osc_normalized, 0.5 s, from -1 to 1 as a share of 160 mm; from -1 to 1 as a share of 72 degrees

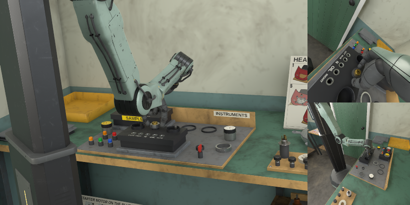R 429 340 104, 1 1 -100, -53 85 0, 25, tips 20 26 149, 19 87 150, 8 52 89, -13 48 79. Base. Camera -476 -1279 747, 47 83 -29, 85 -51 -9

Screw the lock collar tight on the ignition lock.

[0.000, -0.003, 0.003, 0.000, 0.001, 0.325, 0.73, -0.001, 0.047, 0.000, 0.002, -0.014, 0.001, 0.000, 0.000, 0.000, 0.000, 0.000, 0.000, 0.000, 0.000, 0.000]
